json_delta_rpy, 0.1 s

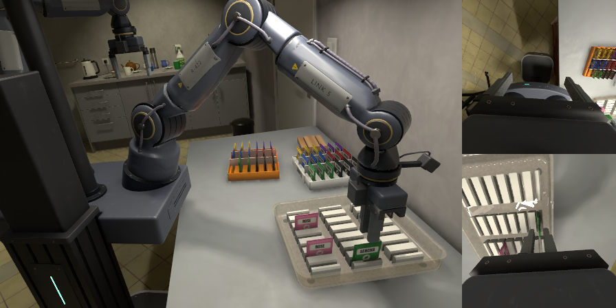R -139 -680 103, 0 1 -100, -98 -22 0, 18. L 377 -1 381, 0 0 -100, 0 -100 0, 110. Base. Camera -605 -508 500, 89 17 -41, 13 -99 -11

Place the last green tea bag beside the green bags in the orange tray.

{"right": {"position": {"x": 0.0, "y": 0.3, "z": -6.2}}}
